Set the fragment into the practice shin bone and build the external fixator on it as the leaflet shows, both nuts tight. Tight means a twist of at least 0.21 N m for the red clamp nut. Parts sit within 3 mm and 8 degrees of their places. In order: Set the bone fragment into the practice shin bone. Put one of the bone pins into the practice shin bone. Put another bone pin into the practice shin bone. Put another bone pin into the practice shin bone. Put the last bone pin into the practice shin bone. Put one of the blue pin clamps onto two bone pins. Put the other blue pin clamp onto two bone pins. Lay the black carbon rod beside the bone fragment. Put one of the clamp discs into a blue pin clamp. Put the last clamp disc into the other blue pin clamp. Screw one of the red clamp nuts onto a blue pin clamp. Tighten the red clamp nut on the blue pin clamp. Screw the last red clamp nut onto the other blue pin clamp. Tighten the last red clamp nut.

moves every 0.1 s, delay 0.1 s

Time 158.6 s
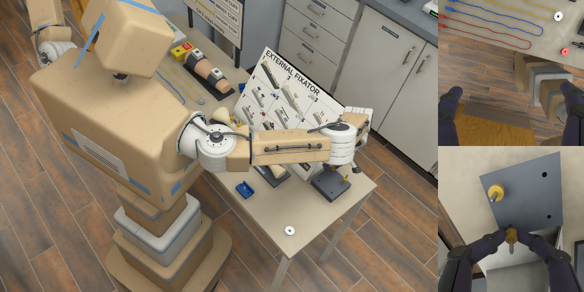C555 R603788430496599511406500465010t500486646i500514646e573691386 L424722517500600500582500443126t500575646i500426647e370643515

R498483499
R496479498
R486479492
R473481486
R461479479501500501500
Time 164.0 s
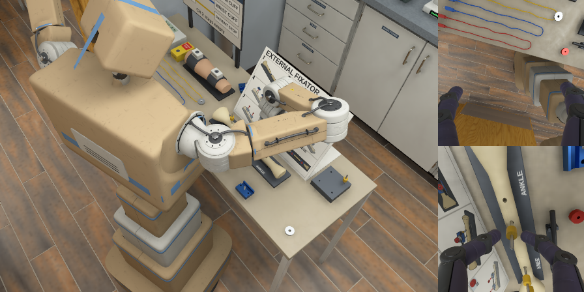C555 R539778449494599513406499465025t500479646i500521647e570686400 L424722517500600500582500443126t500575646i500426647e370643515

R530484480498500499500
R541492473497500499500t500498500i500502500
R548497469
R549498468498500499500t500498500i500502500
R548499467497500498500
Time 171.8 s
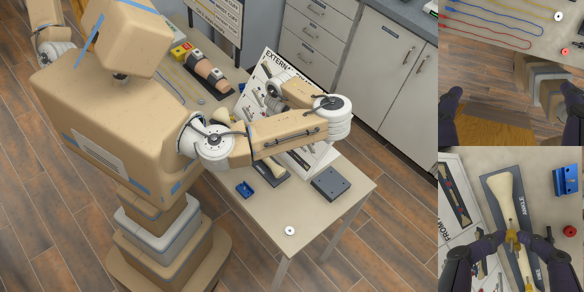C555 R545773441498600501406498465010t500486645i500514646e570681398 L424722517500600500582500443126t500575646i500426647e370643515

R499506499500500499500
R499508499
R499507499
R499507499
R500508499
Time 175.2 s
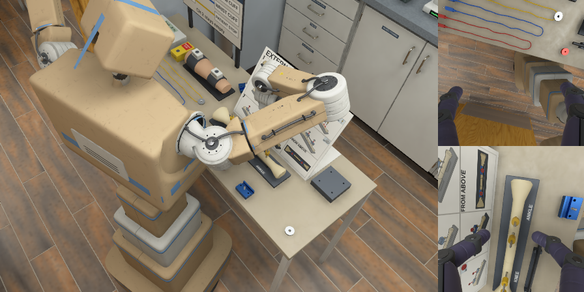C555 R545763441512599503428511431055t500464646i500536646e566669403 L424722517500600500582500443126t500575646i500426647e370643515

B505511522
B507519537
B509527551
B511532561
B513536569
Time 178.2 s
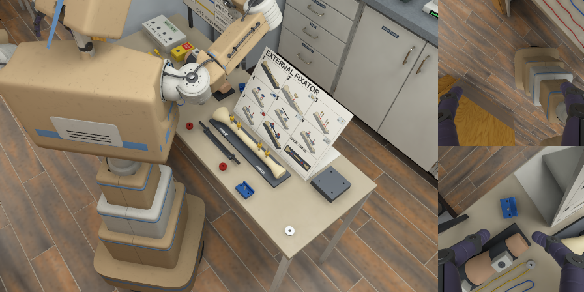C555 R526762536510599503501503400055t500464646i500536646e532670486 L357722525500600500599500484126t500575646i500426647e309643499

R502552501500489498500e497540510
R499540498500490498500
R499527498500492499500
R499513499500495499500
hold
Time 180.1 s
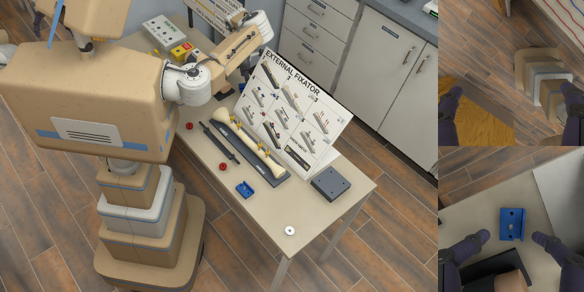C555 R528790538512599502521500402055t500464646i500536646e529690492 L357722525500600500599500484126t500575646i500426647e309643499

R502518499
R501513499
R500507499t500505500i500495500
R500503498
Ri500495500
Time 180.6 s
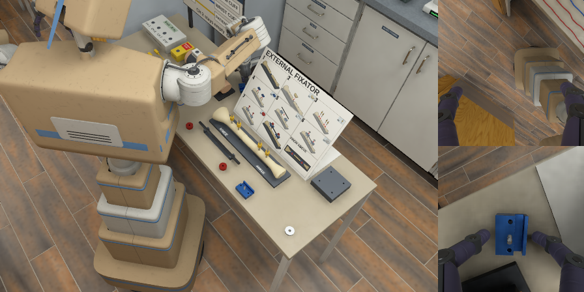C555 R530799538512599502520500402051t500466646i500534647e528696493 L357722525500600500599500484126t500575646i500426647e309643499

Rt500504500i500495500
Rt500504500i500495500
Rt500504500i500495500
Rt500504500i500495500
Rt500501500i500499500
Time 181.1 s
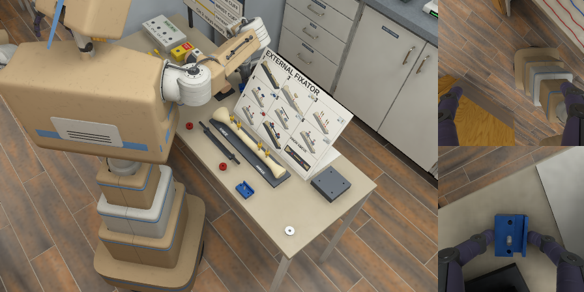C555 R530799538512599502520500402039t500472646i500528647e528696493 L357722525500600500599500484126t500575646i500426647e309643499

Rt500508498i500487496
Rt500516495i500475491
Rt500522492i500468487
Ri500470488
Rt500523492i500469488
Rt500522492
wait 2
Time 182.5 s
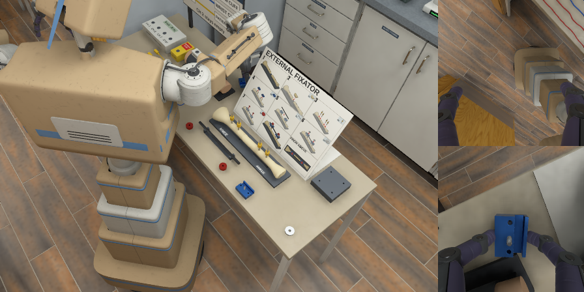C555 R529789539512599503520501402035t500473645i500526646e529689492 L357722525500600500599500484126t500575646i500426647e309643499

R476446492498510501500
R466456480497514502500e496471498
R461468472496517502500e494474499
R460476468495519501500e492477500
R469484473495517501500e491485502
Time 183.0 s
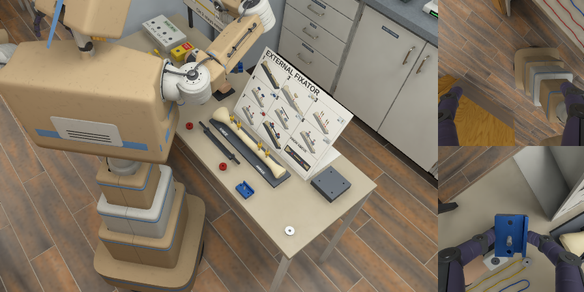C555 R513764531509600497497497400035t500474645i500526646e528671490 L357722525500600500599500484126t500575646i500426647e309643499

R480490482496514501500e492491503
R490495491497509501500e494496503
R496498496
hold
hold
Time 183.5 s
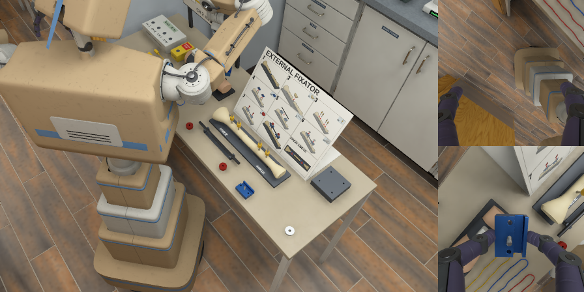C555 R506761525507599491480492402035t500474645i500526646e526669490 L357722525500600500599500484126t500575646i500426647e309643499

hold
B500502493
B500506481
B500509467
B500513455
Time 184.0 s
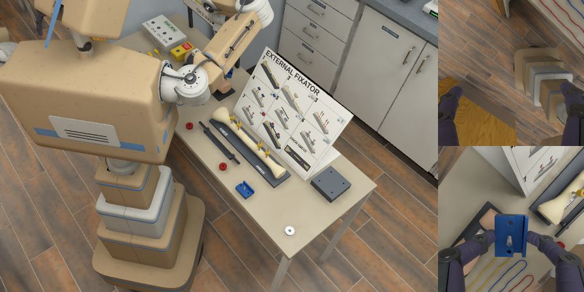C555 R508761522507599490476492403035t500474645i500526646e527669487 L359722527500600500598500480126t500575646i500426647e310643502

B500516444
B501518435
B501520429
B501521424
B501521423
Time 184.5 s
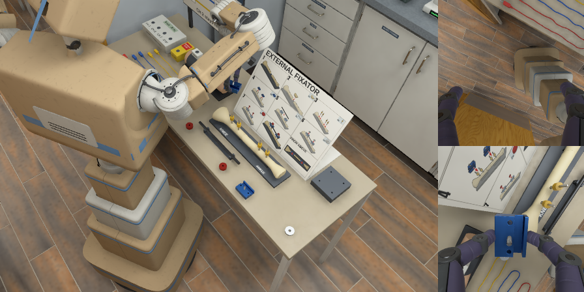C555 R515761498504599489452492413035t500474645i500526646e525669459 L373722542500600500590500456126t500575646i500426647e320643531

B501521426
B500520430
B500517439
B500515448
B500511460
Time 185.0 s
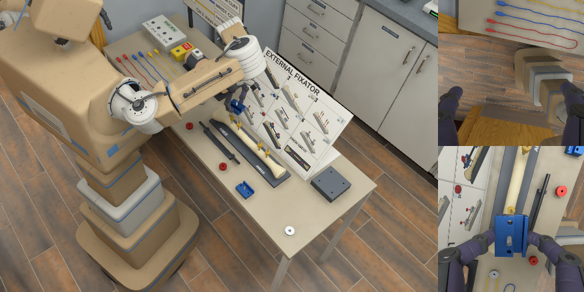C555 R517761476501599488434492426035t500474645i500526646e518669437 L388722550500600500577500437126t500575646i500426647e332643550

B500508472
B500504486
hold
hold
hold
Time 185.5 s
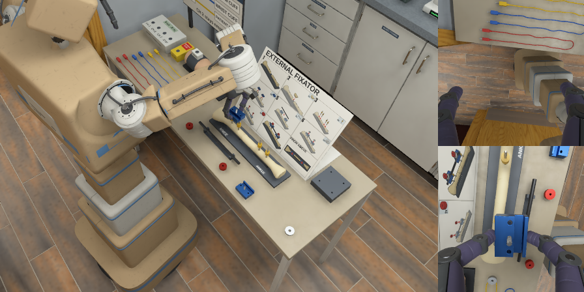C555 R516761469501599488429492430035t500474645i500526646e514669429 L393722553500600500573500431126t500575646i500426647e339643558

hold
R503498495500501499500
R509497490501503498500
R518495482501504497500
R526493475501504497500
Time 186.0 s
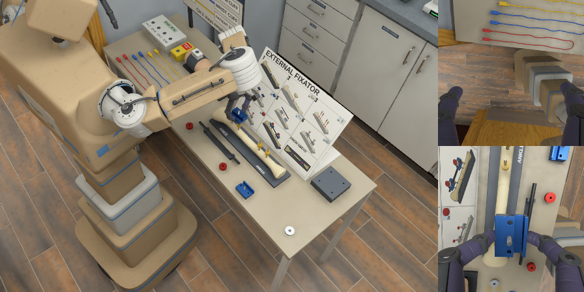C555 R519760467502599489427494432035t500474645i500526646e515669427 L393722553500600500573500431126t500575646i500426647e339643558

R529493472501504497500
R528494472501505497500
R520495479501504497500
R513496487501503497500
R505497494
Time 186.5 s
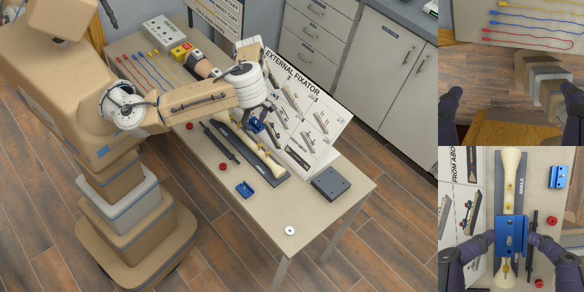C555 R533758454506599490422499438035t500474645i500526646e517668414 L393722552500600500573500431126t500575646i500426647e339643558

R501498498500501499500
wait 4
R498498499
hold
hold
R506508490495502496500
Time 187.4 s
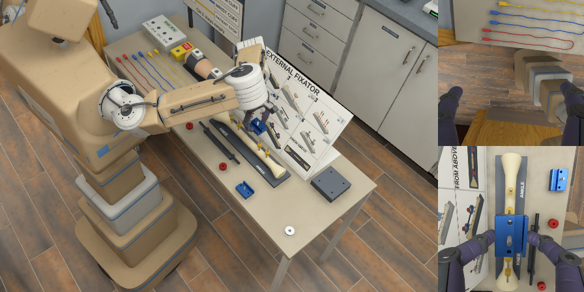C555 R534758453507599490421500439035t500474645i500526646e517668412 L393722552500600500573500431126t500575646i500426647e339643558

R513518482490504493500
R513522482493503495500
R509522486
R504516491500500499500
R501508496
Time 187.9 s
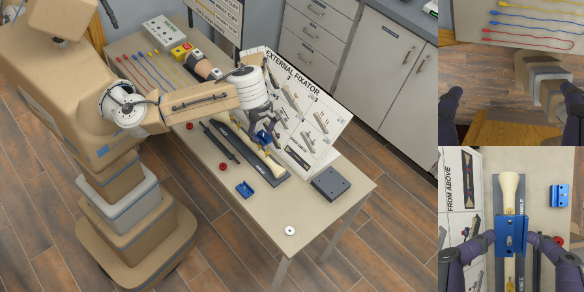C555 R540767447513597481418499442035t500474645i500526646e518673415 L393722553500600500573500431126t500575646i500426647e339643558

R499503499
R499502500
R499501499
R500500497
R500501497502500501500e500499498
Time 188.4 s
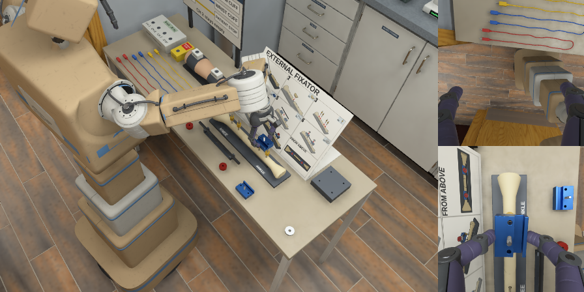C555 R540771446513597481418500442035t500474645i500526646e519675415 L393722552500600500573500431126t500575646i500426647e339643558

R500502498504500503500
R500503498507499505500
R500505499508498505500
R500507499505497503500e502510490
R500508499502497501500e502512497
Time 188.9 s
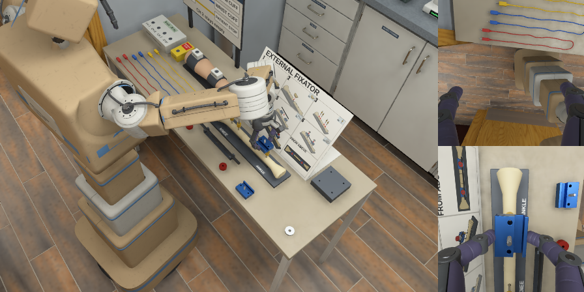C555 R541774445507599490420500441035t500474645i500526646e520678408 L393722552500600500573500431126t500575646i500426647e339643557

R499507500
R498504500
R498501500
hold
hold
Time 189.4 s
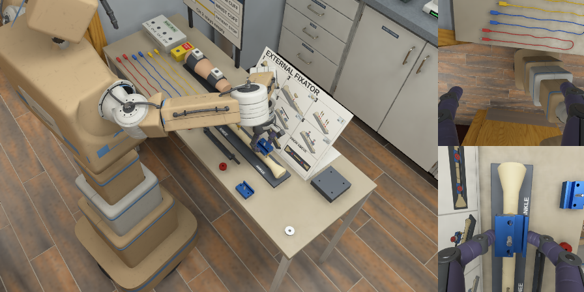C555 R541777445507599491421500439035t500474645i500526646e520680407 L393722552500600500573500431126t500575646i500426647e339643558

hold
Rt500511497i500483495
R499500499t500499500i500499500
Rt500498500i500502500
Rt500496500i500504500
Rt500495500i500506500
Rt500495500i500506500
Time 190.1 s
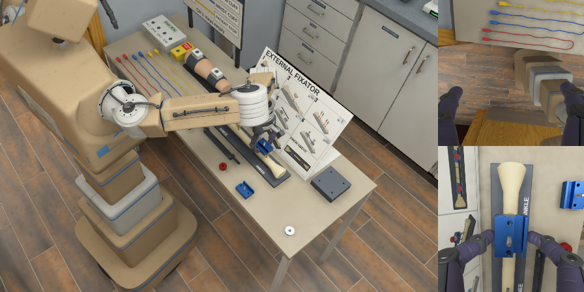C555 R541777445507599491421500439041t500471645i500528646e520680407 L393722552500600500573500431126t500575646i500426647e339643558

R499498499i500503500
hold
R499494499
R499488500
R498485499501506500500t500500501
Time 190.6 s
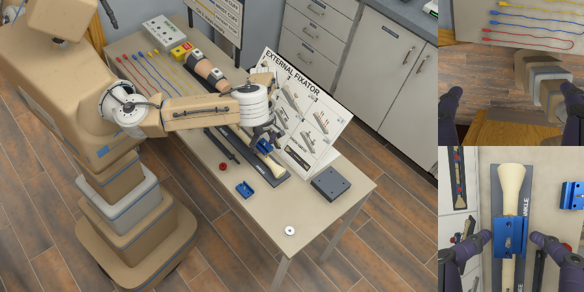C555 R541776445507599491421500439050t500466645i500533646e520680407 L393722552500600500573500431126t500575646i500426647e339643557

R497486496502517500500
R494489491503527499500
R492491486503533499500
R490493482504539499500
R488496478504542500500
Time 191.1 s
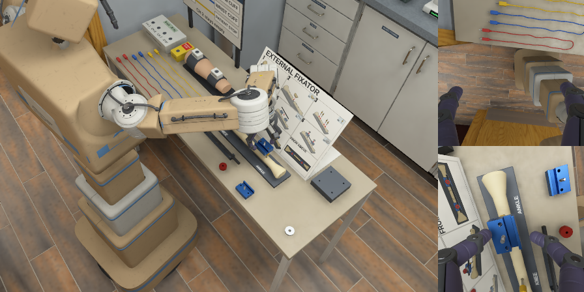C555 R539770441505600493404503471050t500466646i500533646e520679400 L393722552500600500573500431126t500575646i500426647e339643558

R486498476504544500500t500491500i500510501
R486501476503544500500e495507472
R486504475503542501500i500508500e493506473
R486507476503539501500
R486510478502532501500
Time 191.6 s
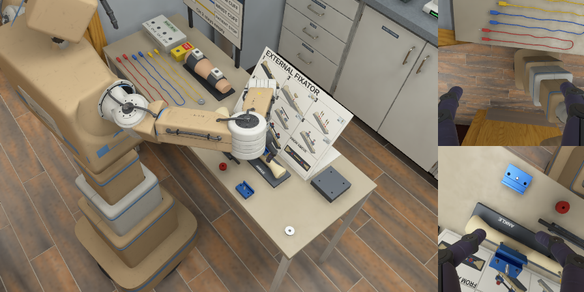C555 R533771429502600498413503548067t500458646i500542647e517682384 L393722552500600500573500431126t500575646i500426647e339643558

R488512480501523501500
R488515481501515501500
R489517482
R491517484
R492515487
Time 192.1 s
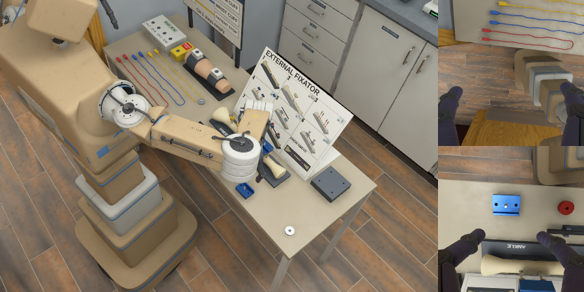C555 R527779418500600500437500578069t500457646i500542647e513688372 L393722552500600500573500431126t500575646i500426647e339643558

R492512489
R494509492500500500500
R495507493
R496504496
R497502497
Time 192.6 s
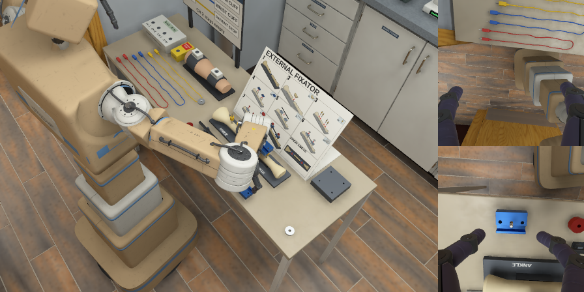C555 R524786413500600500437500578069t500457646i500542647e510691368 L393722552500600500573500431126t500575646i500426647e339643558

hold
hold
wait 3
R499498501
hold
hold
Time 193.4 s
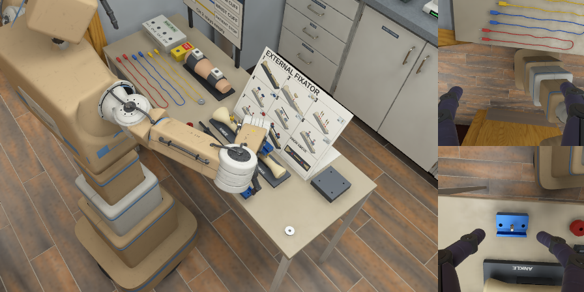C555 R524787412500600500437500578069t500457646i500543647e510691368 L393722552500600500573500431126t500575646i500426647e339643558

hold
R498501500
R498505500
R499511501
R499516501
R499519500
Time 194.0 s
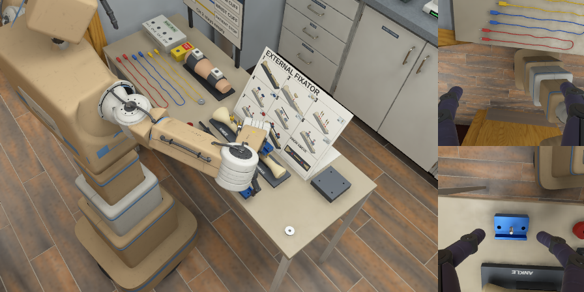C555 R524791413500600500437500578069t500457646i500542647e511691369 L393722552500600500573500431126t500575646i500426647e339643558

R499518500e503508507
R499512500
R498507500t500505500i500495500
R498503500
R499500500t500505500i500495500
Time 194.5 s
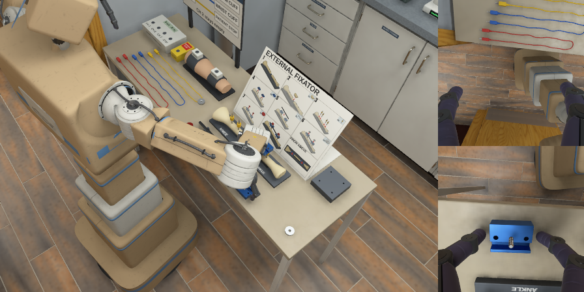C555 R524799413500600500437500578064t500459646i500541647e513694372 L393722552500600500573500431126t500575646i500426647e339644557

Rt500505500i500495500
Rt500505500i500495500
Rt500505500i500495500
Rt500501500i500499500
Rt500508498i500488498
Rt500517496i500475494
Rt500524493i500466489
hold
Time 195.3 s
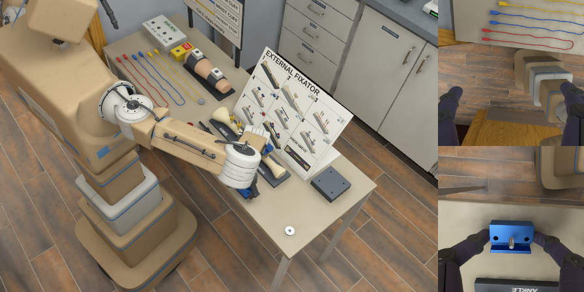C555 R524799413500600500437500578050t500467646i500533647e513694372 L393722552500600500573500431126t500575646i500426647e339644557

Rt500524493i500466489
Ri500466488
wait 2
R498493500
R498489500500499500500
R499489503500491500500
R498492506500482500500
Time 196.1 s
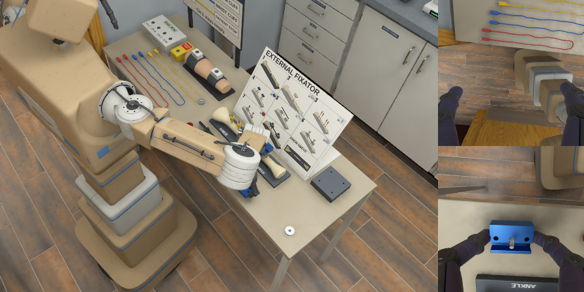C555 R524796413500600500435500576049t500467646i500533647e512694371 L393722552500600500573500431126t500575646i500426647e339644557

R497492509500476500500
R497491510500472500500
R497490511500469500500
R497489512500467500500
R497488514500464500500
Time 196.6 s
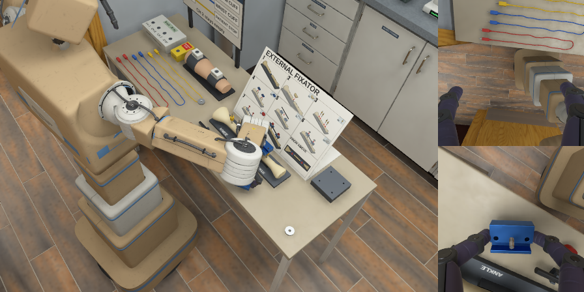C555 R523792418500600500407500536049t500467646i500533647e514693374 L393722552500600500573500431126t500575646i500426647e339644557

R496487516500461500500
R496487517500459500500
R496487516500459500500e506492515
R496487516500458500500e506491516
R496487516500457500500e506492515
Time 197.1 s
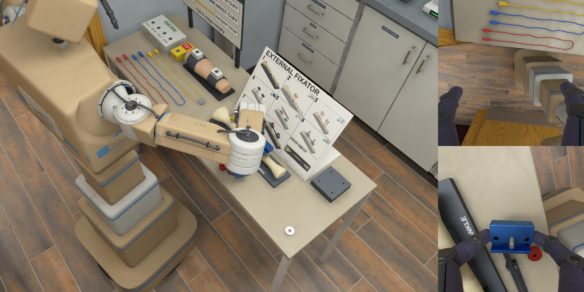C555 R522786427500600500407500463049t500467646i500533647e516690380 L393721552500600500573500431126t500575646i500426647e339643557

R496487516500456500500e505495515
R496487516501457500500e504493513
R496487516501457500500
R497487516500459499500
R496486516500459499500
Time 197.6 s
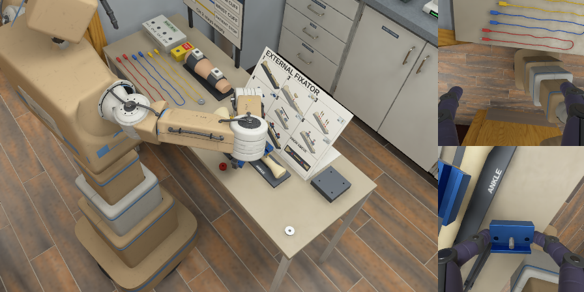C555 R520780435500600500463500407049t500467646i500533647e518687387 L393722552500600500573500431126t500575646i500426647e339643558

R496486517500461500500
R496487516500463500500
R496487515500465500500e502489516
R496487516500468500500
R496487516500472500500
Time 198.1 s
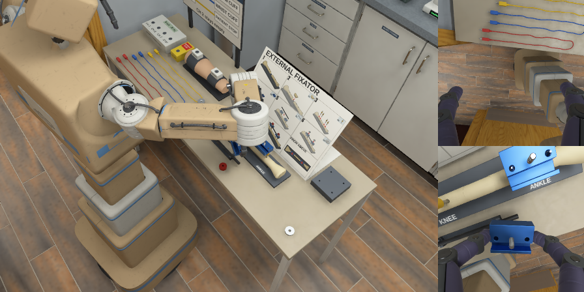C555 R519774444500600500532500405049t500467646i500533647e520682395 L393722552500600500573500431126t500575646i500426647e339643558

R497487516500476500500
R496487516500480500500
R496487517500489500500
R496488517
R496490517
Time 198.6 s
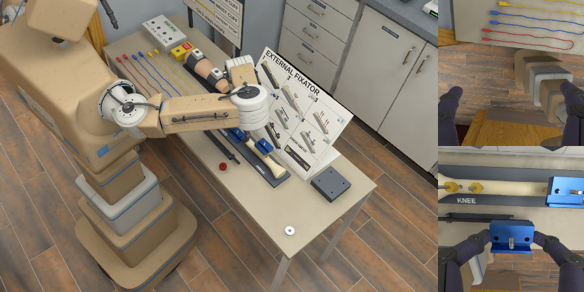C555 R517768453500600500561500421049t500467646i500533647e520678404 L393722552500600500573500431126t500575646i500426647e339643558

R496491517501500500500
R496492518
R496493518
R496494518
R496495517
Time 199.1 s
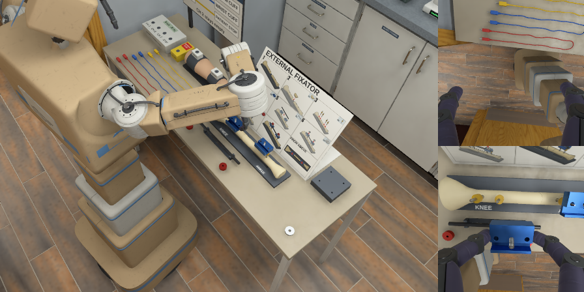C555 R516764463500600501561501421049t500467646i500533647e519676412 L393722552500600500573500431126t500575646i500426647e339643558

R496497516
R496498514
R497498512
R498498510
R498498508
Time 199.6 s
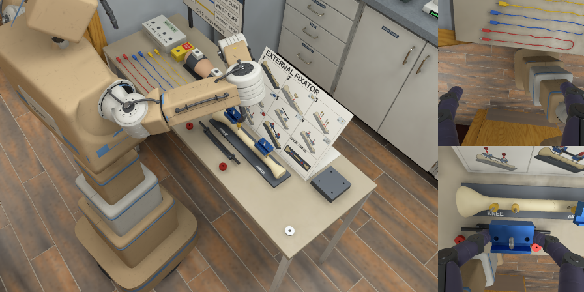C555 R514764471500600501561501421049t500467646i500533647e518675421 L393722552500600500573500431126t500575646i500426647e339643558

R498498506
R498498504
R498498503
hold
hold
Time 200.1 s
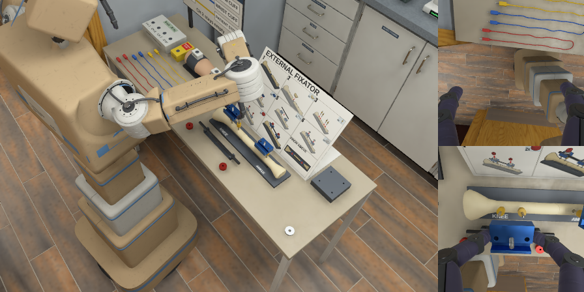C555 R514764475500600501561501421049t500467646i500533647e517675424 L393722552500600500573500431126t500575646i500426647e339643558

hold
hold
hold
R500499498
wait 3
R501502504493500496500e490493527
R504506508488500492500e481490547
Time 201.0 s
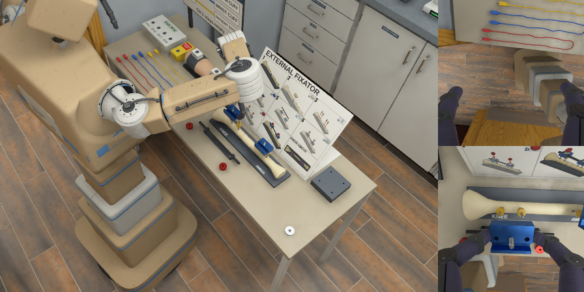C555 R514764474500600500561500421049t500467646i500533647e516674428 L393722552500600500573500431126t500575646i500426647e339643558

R504507510492499493500e484497538
R503508507497499497500
R502507501
R500505499
R499504498
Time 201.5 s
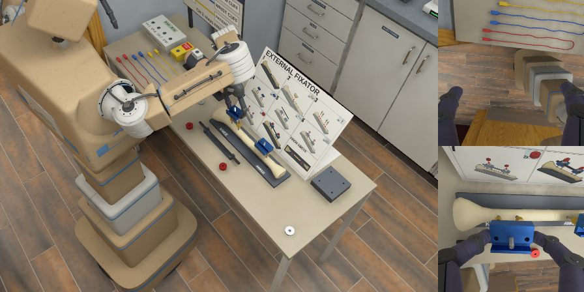C555 R516768478508599489561486422049t500467646i500533647e512674438 L393722553500600500573500431126t500575646i500426647e339643558

R499504499
R500502499
R501500498501500500500
R501500497503500501500
R500502497504500503500
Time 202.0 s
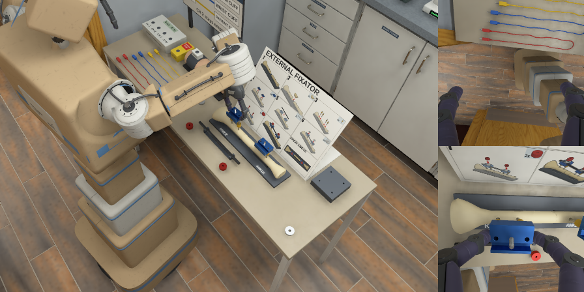C555 R517771478507599490562488422049t500467646i500533647e513676436 L393722553500600500573500431126t500575646i500426647e339643558

R500504497506501505500
R500505498507501506500
R500507498505500504500
R499508498
R499507498
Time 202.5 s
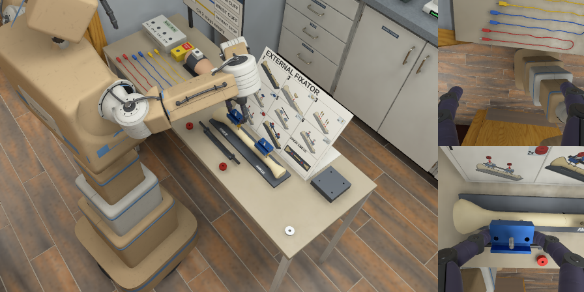C555 R517775477500600499562499421049t500467646i500533647e516679430 L393722552500600500573500431126t500575646i500426647e339643558

R499505499
hold
hold
hold
Rt500518495i500473492
Rt500506499i500491499
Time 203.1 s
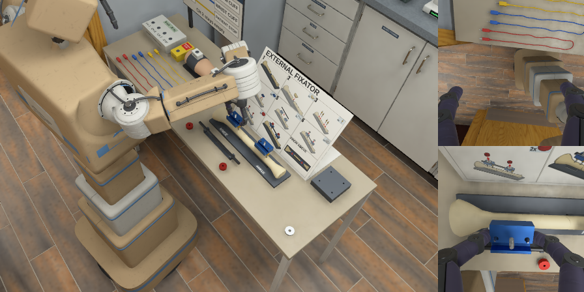C555 R517777477500600499562499421050t500467646i500534647e516680430 L393722552500600500573500431126t500575646i500426647e339643558

Rt500499500i500501500
Rt500497500i500503500
R499500499t500495500i500504500
Rt500493500i500506500
Ri500504500
Rt500497500
R499497499
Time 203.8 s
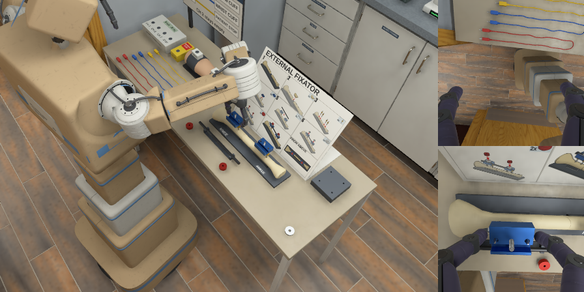C555 R517777477500600499562499421064t500459646i500540647e516680430 L393722553500600500573500431126t500575646i500426647e339643558

R499491499
R499486498501502500500
R494486495501510499500
R488487490502521498500
R480489484503530497500
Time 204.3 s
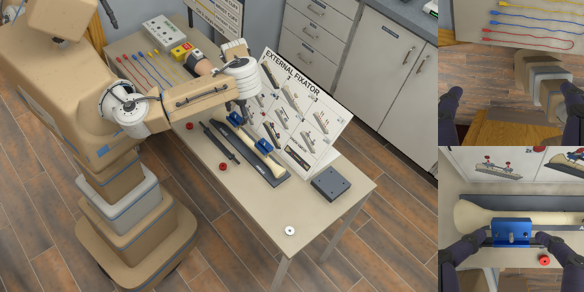C555 R516773476500600500557500418065t500459646i500540647e516678428 L393722553500600500573500431126t500575646i500426647e339643558

R475493480504535497500t500506500i500494500
R472501478505539497500t500512500i500488500
R473510479506542498500t500512500i500488500
R479520483507542499500t500512500i500488500
R484527487508543499500t500502500i500498500
